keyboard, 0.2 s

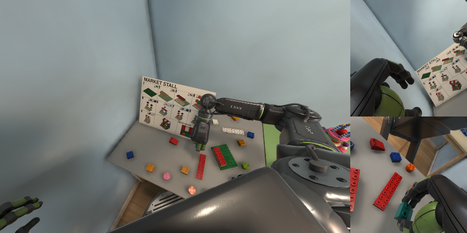R 127 543 266, -1 100 1, -27 0 -96, 25, tips 15 28 124, 24 68 125, 6 68 125, -10 43 56, -22 42 51. L -344 366 -5, 34 64 69, -29 77 -57, 42, tips 15 -18 124, 24 -76 126, 6 -75 125, -10 -40 66, -21 -39 59. Base. Head -19 51. Camera 636, 0 77 63, 100 0 0

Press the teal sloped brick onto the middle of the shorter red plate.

R> d46 f1 s14 q11 x15 L> d1
